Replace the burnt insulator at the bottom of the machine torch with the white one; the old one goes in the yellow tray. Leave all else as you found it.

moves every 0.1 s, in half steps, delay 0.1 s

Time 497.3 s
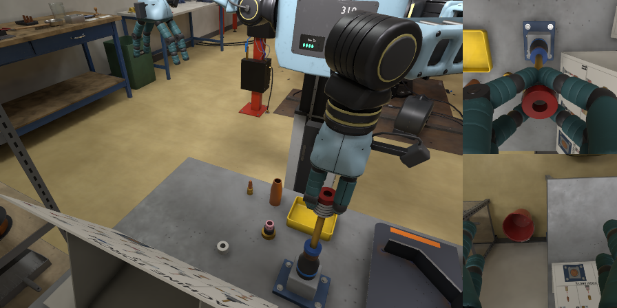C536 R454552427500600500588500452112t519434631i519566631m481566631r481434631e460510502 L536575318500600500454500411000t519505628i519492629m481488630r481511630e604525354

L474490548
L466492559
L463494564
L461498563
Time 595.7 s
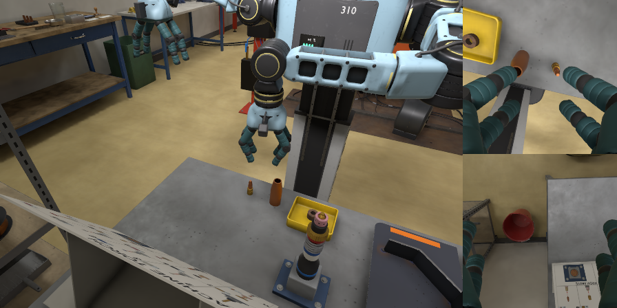C536 R454552427500600500588500452112t519434631i519566631m481566631r481434631e460509502 L519598377501600500401501515041t519529631i519471631m481472631r481528631e594541358

L465610578499420502500
L475600558499436502500
L483584535499452502500
L493558517501470503500
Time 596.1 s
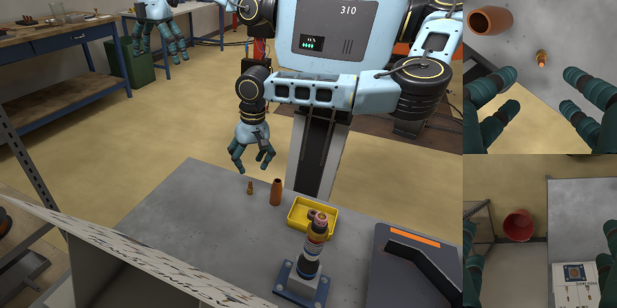C536 R454552427500600500588500452112t519434631i519566631m481566631r481434631e460509502 L513615390501600500404501472041t519529631i519471631m481472631r481528631e585550365

L498534506501484503500
hold
hold
hold
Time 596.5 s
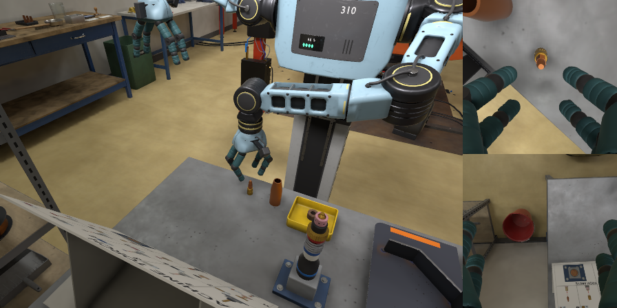C536 R454552427500600500588500452112t519434631i519566631m481566631r481434631e460509502 L512621391500600500407500462041t519529631i519471631m481472631r481528631e584554367

L503498502500500500500
L504500501t500495500i500505500m500504500r500495500
L503516499
L503534499t500495500i500505500m500504500
L502550501t500496500i500505500m500504500r500496500
L502558501t500499500i500502500m500501500r500499500
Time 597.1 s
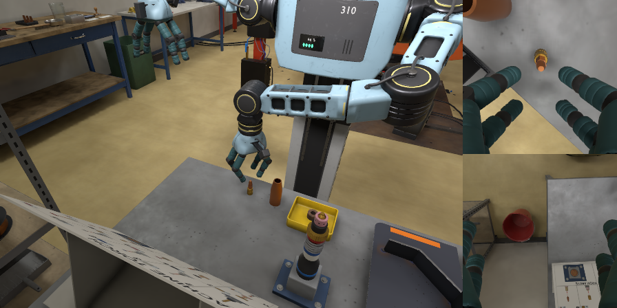C536 R454552427500600500588500452112t519434631i519566631m481566631r481434631e460509502 L512624391500600500407500462031t519523631i519476631m481476631r481523631e584556368

L502554501t500495499i500507499m500506499r500493499
L503546499t500499500i500501500m500502500r500498500
L503530502t500495498i500507498m500506498r500493498
Lt500501501i500499501m500500501r500501501
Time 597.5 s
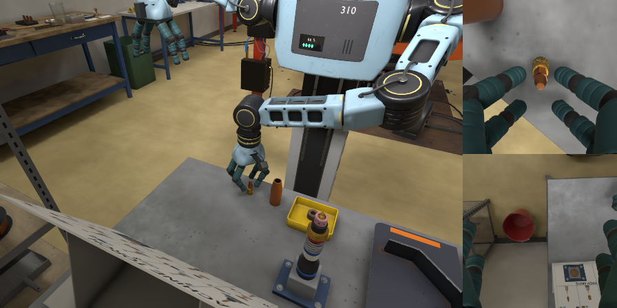C536 R454552427500600500588500452112t519434631i519566631m481566631r481434631e460509502 L512632391501600500407501462023t519520631i519481631m481480630r481519630e583559370

hold
Lt500502501i500497501r500503501
L503500499
hold
Lt500494500i500506500m500505500r500495500
Li500506500r500495500
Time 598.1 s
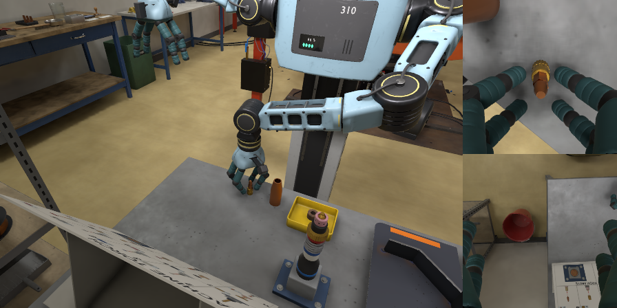C536 R454552427500600500588500452112t519434631i519566631m481566631r481434631e460509502 L512634391500600500407500462024t519521631i519480631m481480631r481520631e583560370

Lt500494500m500505500r500495500
Lt500495500i500505500m500505500r500495500
Lt500497499i500503499m500503499r500497499
Lt500493497i500511496m500509496r500491496
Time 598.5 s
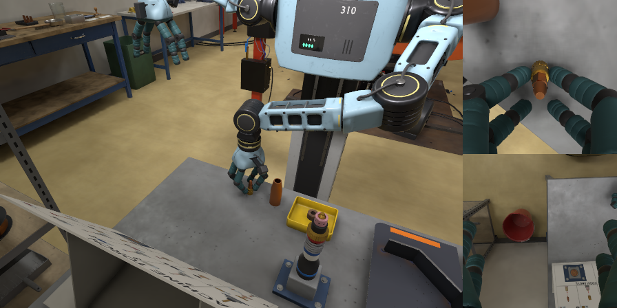C536 R454552427500600500588500452112t519434631i519566631m481566631r481434631e460509502 L512634391500600500407500462013t519514632i519485632m481486631r481514631e583560370

Lt500489495i500518492m500515493r500485493
Lt500488494i500520490m500516492r500484492
L503492502t500488495i500520491m500512495r500488495
L502478501t500488495
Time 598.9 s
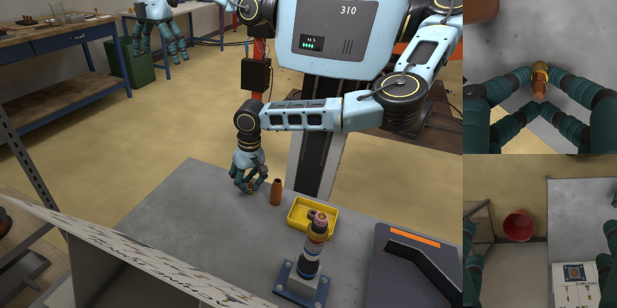C536 R454552427500600500588500452112t519434631i519566631m481566631r481434631e460509502 L512634391500600500407500462009t519512630i519487631m481494627r481506627e583560370

L503458499500496500500
L502438494500486500500m500510495
L504416483500472500500
L507398466500456500500
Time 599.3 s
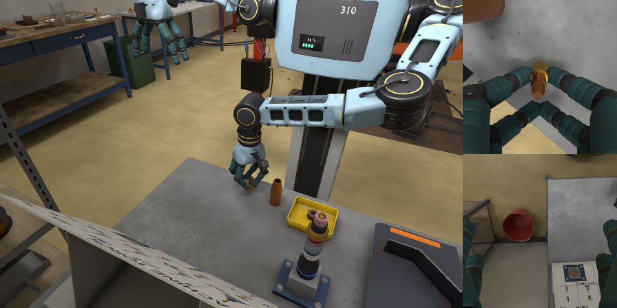C536 R454552427500600500588500452112t519434631i519566631m481566631r481434631e460509502 L512627390500600500409500459009t519512630i519487631m481494628r481506628e584556368

L512386445500440500500
L516382428500426500500
L519384416501418498500
L522386408501412498500
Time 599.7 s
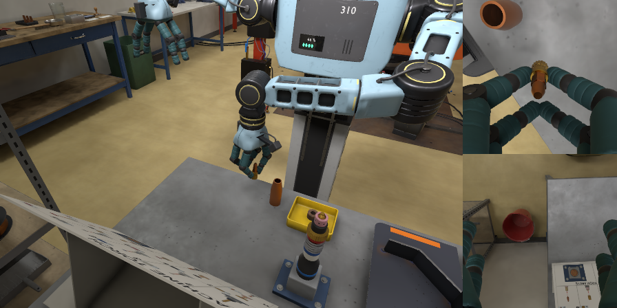C536 R454552427501600500588500452112t519434631i519566631m481566631r481434631e460509502 L513609382499600500427499431009t519512630i519487631m481494628r481506628e588549362

L524390402501408498500
L527396397500404500500e525464478
L530400394500402500500
L532406391498402499500
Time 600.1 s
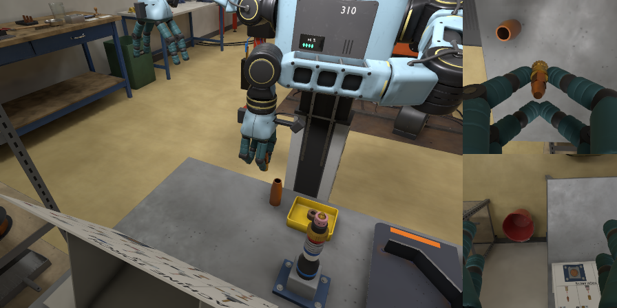C536 R454552427501600500588500452112t519434631i519566631m481566631r481434631e460509502 L516592366499600500470500405009t519512630i519487631m481494628r481506628e593543358

L536410389499404497500
L538418385501406498500
L543426382500410500500
L547438377500414500500
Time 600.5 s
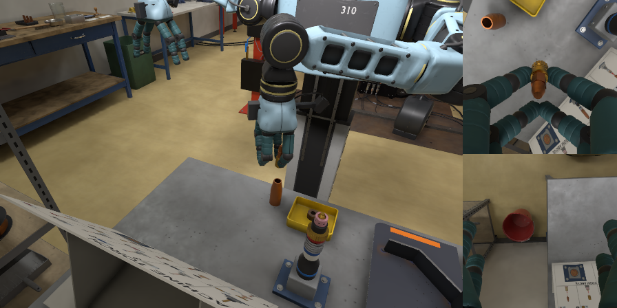C536 R454552427500600500588500452112t519434631i519566631m481566631r481434631e460509502 L520580350500600501517500401009t519512630i519487631m481494628r481506628e596538356

L549454373498418499500
L553474371498424499500
L549492381498434499500
L543506396497448501500
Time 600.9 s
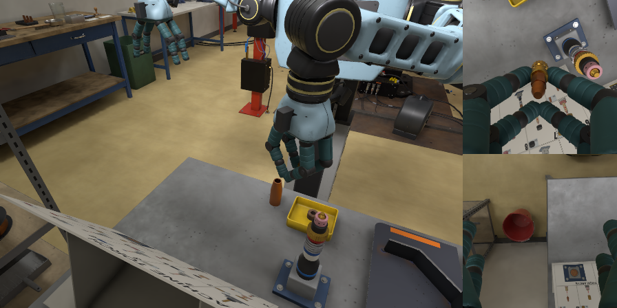C536 R454552427500600500588500452112t519434631i519566631m481566631r481434631e460509502 L527571330500600501559501420009t519512630i519487631m481494628r481506628e598532355

L534516424497464501500
L523524453497478501500
L513524477497488501500
hold
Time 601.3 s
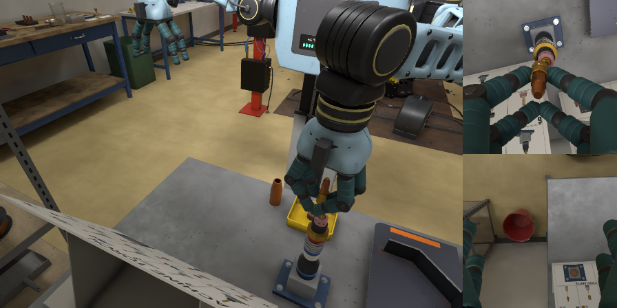C536 R454552427500600500588500452112t519434631i519566631m481566631r481434631e460510502 L533573315500600501577501437009t519512630i519487631m481494628r481506628e597531356

hold
Lt500489496i500520490
hold
hold
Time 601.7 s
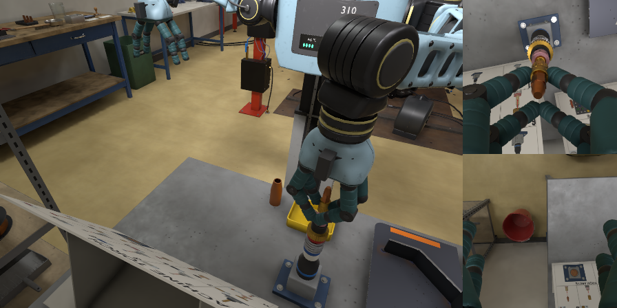C536 R454552427500600500588500452112t519434631i519566631m481566631r481434631e460510502 L533575314500600500579500438009t519512630i519487631m481494628r481506628e597532356

L503504502
L505508503
L505516503
L506518502
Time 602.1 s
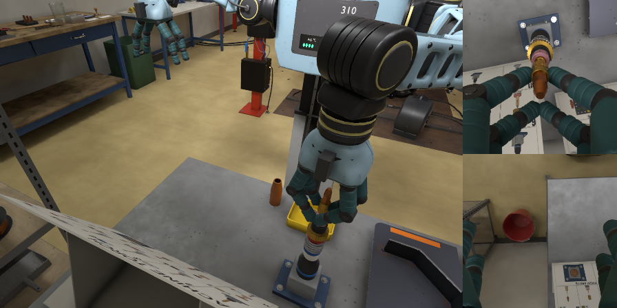C536 R454552427500600500588500452112t519434631i519566631m481566631r481434631e460509502 L533576314500600500579500438009t519513631i519487630m481494628r481506628e597533356

L506514502
hold
hold
hold
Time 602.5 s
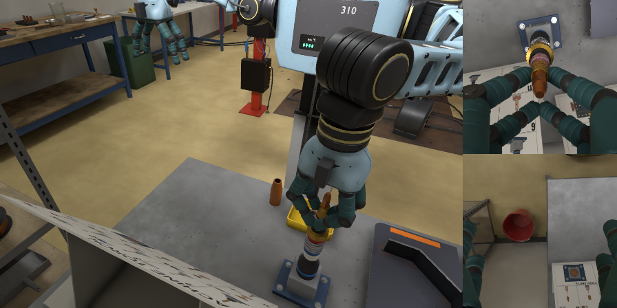C536 R454552427500600500588500452112t519434631i519566631m481566631r481434631e460509502 L533578314500600500579500438009t519513631i519487630m481494628r481506628e598534355

hold
L501500503500516500500
L498500506500536500500
L495500511500574500500
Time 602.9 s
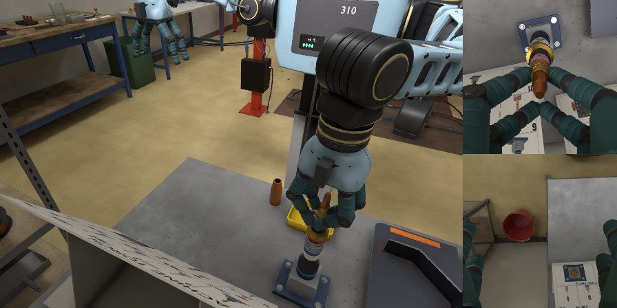C536 R454552427500600500588500452112t519434631i519566631m481566631r481434631e460509502 L533578314500600500576500435009t519513631i519487630m481494628r481506628e598534355

L493500517500606500500
L494500520500630500500
L497500522500640500500
L500500524499644502500
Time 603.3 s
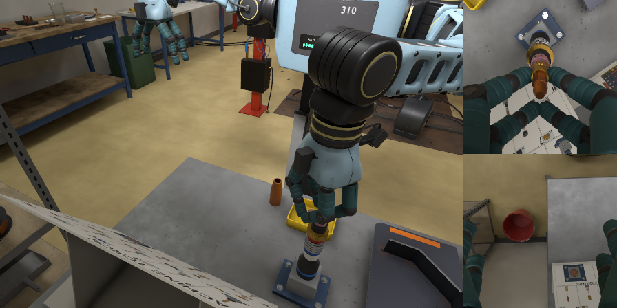C536 R454552427500600500588500452112t519434631i519566631m481566631r481434631e460509502 L532578317500600500530500404009t519513631i519487630m481494628r481506628e597533356

L506500523499646502500
L510500524500646500500
L515500520500646500500
L519500518502646501500
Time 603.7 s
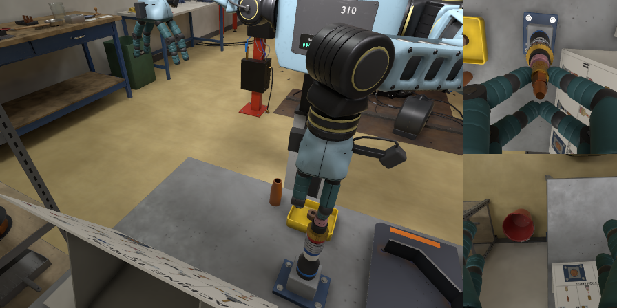C536 R454552427500600500588500452112t519434631i519566631m481566631r481434631e460509502 L532579321500600499443500418009t519513631i519487630m481494628r481506628e601533354

L521500515502646501500
L524500512500646500500
L525500505500646500500
L526500501500646500500
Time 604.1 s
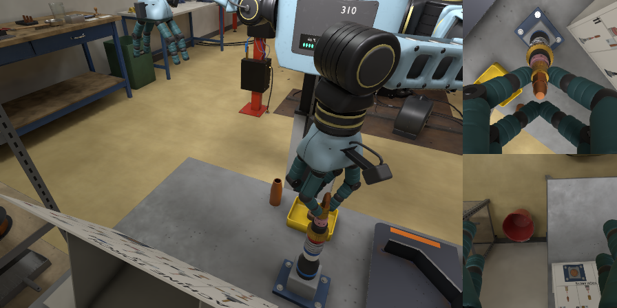C536 R454552427500600500588500452112t519434631i519566631m481566631r481434631e460509502 L535579323500600499401500485009t519513631i519487630m481494628r481506628e606533353

L527500497500646500500
L525500493500646500500
L522500489500646500500
L519500484501646498500
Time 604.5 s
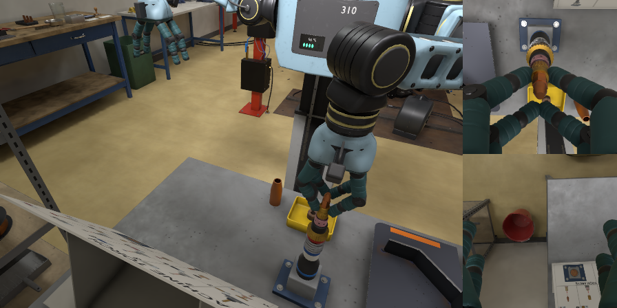C536 R454552427500600500588500452112t519434631i519566631m481566631r481434631e460509502 L539579322500600500415500553009t519513631i519487630m481494628r481506628e609533352

L515500481500646500500
L512500479500646500500
L508502479500646500500
L503502478500648500500
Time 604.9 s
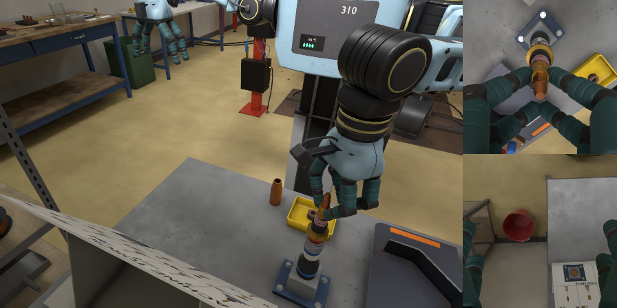C536 R454552427500600500588500452112t519434631i519566631m481566631r481434631e460509502 L541579319500600500480500598009t519513631i519487630m481494628r481506628e610533352

L498500479500644500500
L495500482500624500500
L496500488500596500500
L497500493498560499500
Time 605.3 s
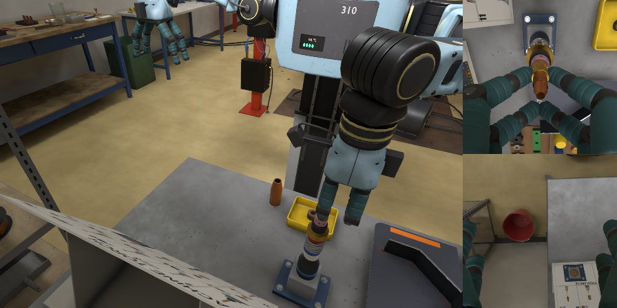C536 R454552427500600500588500452112t519434631i519566631m481566631r481434631e460509502 L540579315500600501558499582009t519513631i519487630m481494628r481506628e607532353

hold
hold
hold
hold
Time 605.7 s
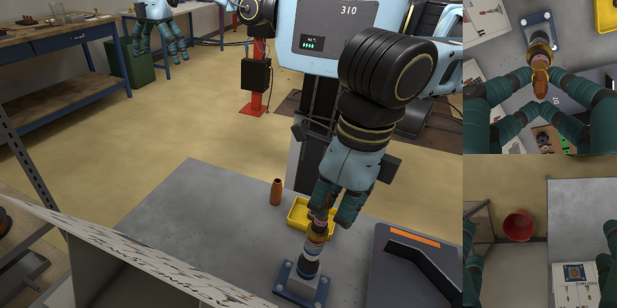C536 R454552427500600500588500452112t519434631i519566631m481566631r481434631e460509502 L540579315501600500568500573009t519513631i519487630m481494628r481506628e606531353

hold
L503500502499498502500t500494498i500510497m500505498r500495498
L503500502500492500500t500499500i500499500m500501500r500501500
L505500503500484500500t500502500i500498500m500498500r500502500
L507500505500468500500t500504500i500496500m500496500r500504500
L508500510500430500500t500506500i500494500m500492501r500507501
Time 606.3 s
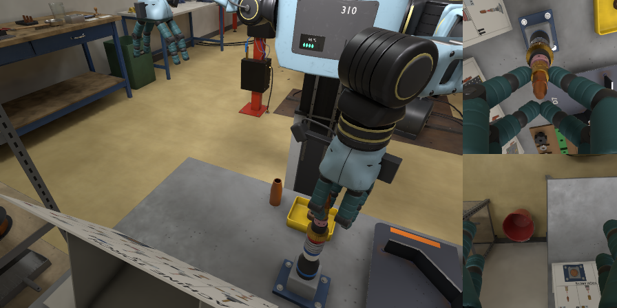C536 R454552427500600500588500452112t519434631i519566631m481566631r481434631e460509502 L540579315500600500565500576012t519514631i519485631m481493628r481507628e606531353

L510498517500390500500t500506500i500494500m500491502r500509502
L508498523500362500500t500503500i500497500m500491502r500509502
L506498526499348502500r500507502
L501500527499344502500m500496501
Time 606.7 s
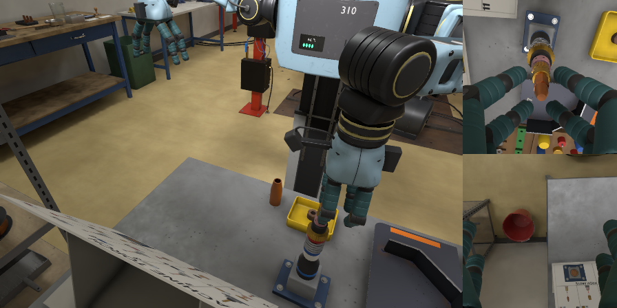C536 R454552427500600500588500452112t519434631i519566631m481566631r481434631e460510502 L541579317501600500511500599024t519520631i519480631m481484630r481516630e609532352

L496500527500342500500m500497501
L491500523502342501500
L486500520502342501500r500501500
L483498515500342500500
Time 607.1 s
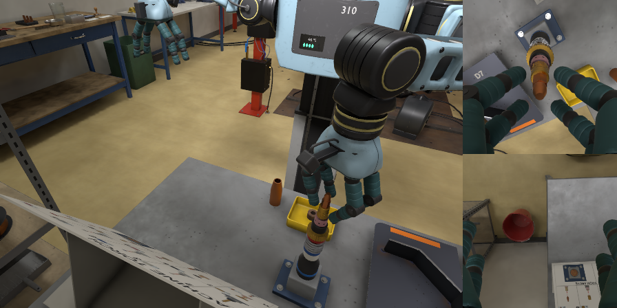C536 R454552427500600500588500452112t519434631i519566631m481566631r481434631e460509502 L540579321500600500431500572024t519520631i519480631m481480631r481519631e609533352

L479498510500342500500
L478498504500342500500
L478500500500342500500
L480500494500342500500
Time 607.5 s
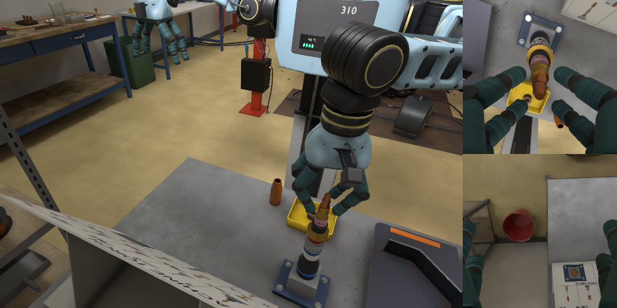C536 R454552427500600500588500452112t519434631i519566631m481566631r481434631e460509502 L536579323500600500400500504024t519520631i519480631m481480631r481520631e606533353

L482500490500342500500
L486498485500342500500
L488498482498342499500
L493498478498342499500
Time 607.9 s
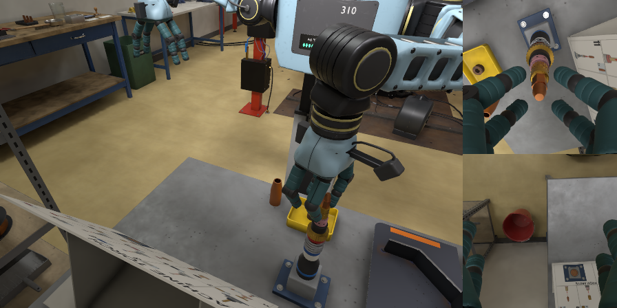C536 R454552427500600500588500452112t519434631i519566631m481566631r481434631e460509502 L533579321500600501433501426024t519520631i519480631m481480631r481520631e602533354

L499498477498342499500
L504500476499342502500
L510500478499342502500e488508506
L515500481500342500500
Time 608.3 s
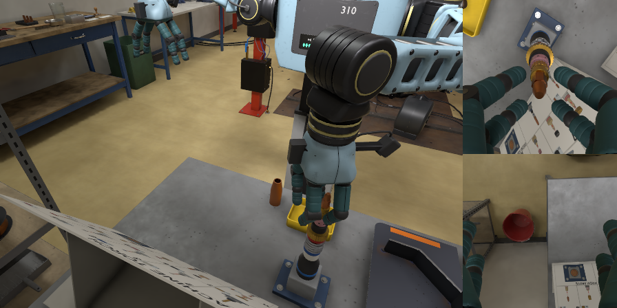C536 R454552427500600500588500452112t519434631i519566631m481566631r481434631e460509502 L532579317500600500525500403024t519520631i519480631m481480631r481520631e598533355

L521500483500342500500
L524498487500342500500
L526498491500346500500
L522498496500370500500
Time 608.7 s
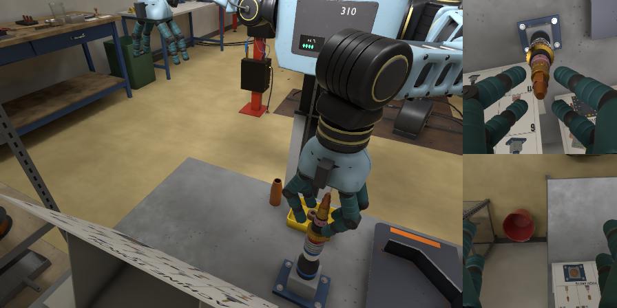C536 R454552427500600500588500452112t519434631i519566631m481566631r481434631e460510502 L534579314500600500585500448024t519520631i519480631m481480631r481520631e598534355

L520500499500400500500
L514500500500438500500
hold
hold
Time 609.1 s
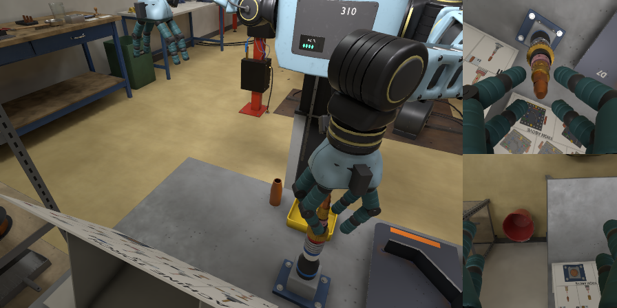C536 R454552427500600500588500452112t519434631i519566631m481566631r481434631e460510502 L537579313500600500599500510024t519520631i519480631m481480631r481520631e601535354

hold
hold
hold
Lt500495500i500505500m500505500r500496500
L503498502500502500500
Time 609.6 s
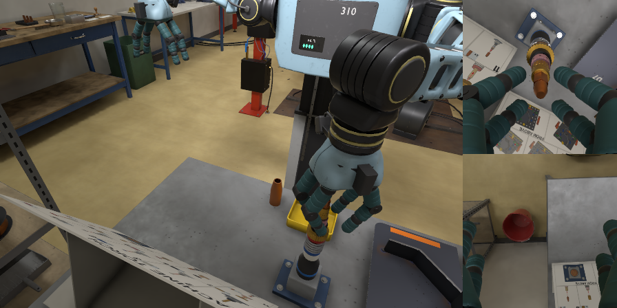C536 R454552427500600500588500452112t519434631i519566631m481566631r481434631e460510502 L537579313500600500599500513022t519519631i519481631m481481631r481519631e601535354

Lt500495500m500505500r500496500
L503498502500506500500t500495500i500505500m500505500r500496500
L502500501500510500500i500505500m500504500r500496500
L499500502500524500500t500499500i500501500m500501500r500499500
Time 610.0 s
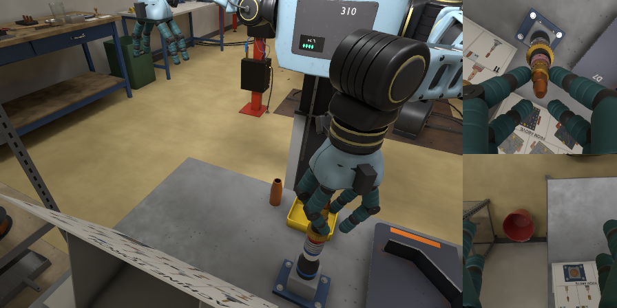C536 R454552427500600500588500452112t519434631i519566631m481566631r481434631e460510502 L537579313500600500599500510012t519514632i519485631m481487631r481514631e601535354

L492500504500564500500t500492496i500512495m500511495r500489495
L487500505500606500500t500484492i500523488m500522488r500479489
L482500509500638500500t500480489i500530482m500528483r500473484
L481498514499652502500i500529483m500521487r500479488
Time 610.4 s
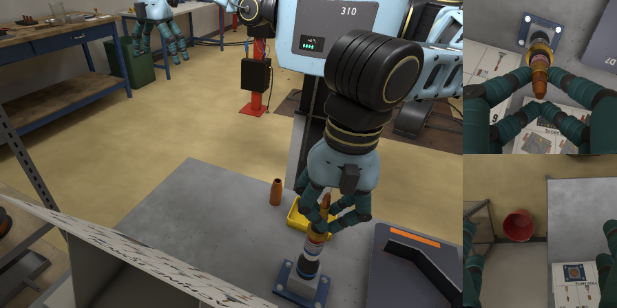C536 R454552427500600500588500452112t519434631i519566631m481566631r481434631e460510502 L535579314500600500593500464009t519512630i519487630m481495627r481506627e598534355

L483498517499658502500t500481491i500529483m500521487r500479488
L487498523499658502500
L493498524500658500500i500529483
L498498528500658500500
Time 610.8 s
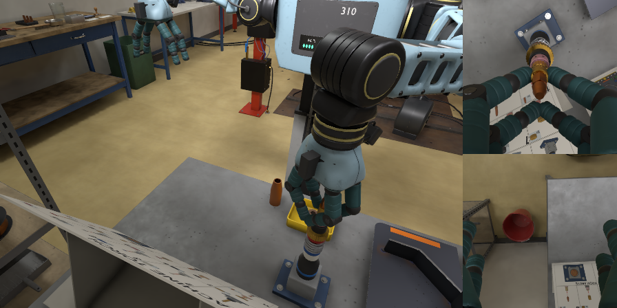C536 R454552427500600500588500452112t519434631i519566631m481566631r481434631e460510502 L532579316500600500532500405008t519512630i519487630m481496627r481506627e598533355

L503500527500660500500
L509500526500660500500
L515500525500660500500
L520498521500658500500
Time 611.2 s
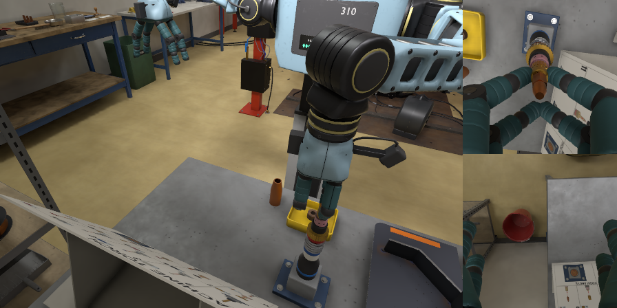C536 R454552427501600500588500452112t519434631i519566631m481566631r481434631e460510502 L532579320500600500447500415008t519512630i519487630m481495627r481506627e601533354

L523498516500658500500
L525500513502658501500
L527500507502660501500
L529500501500660500500
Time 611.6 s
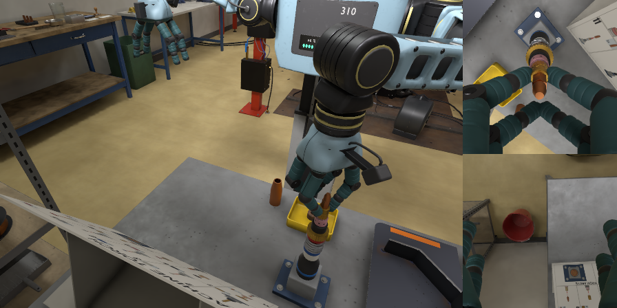C536 R454552427501600500588500452112t519434631i519566631m481566631r481434631e460510502 L535579323500600500403500476008t519512630i519487630m481495627r481506627e605533353

L528500495500660500500
L526500491500660500500
L522500486500658500500
L520500482500658500500
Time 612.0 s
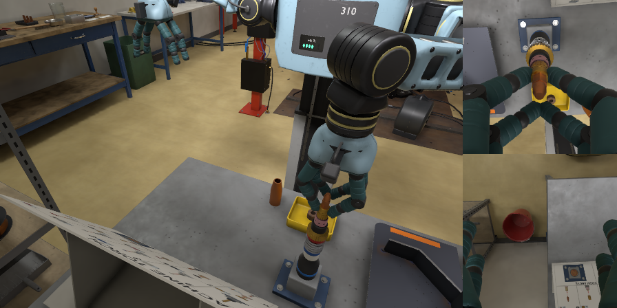C536 R454552427500600500588500452112t519434631i519566631m481566631r481434631e460510502 L539579322500600500420500560008t519512630i519487630m481495627r481506627e609533352

L515500479500658500500
L510500475500660500500
L504500476500660500500
L499500477500656500500
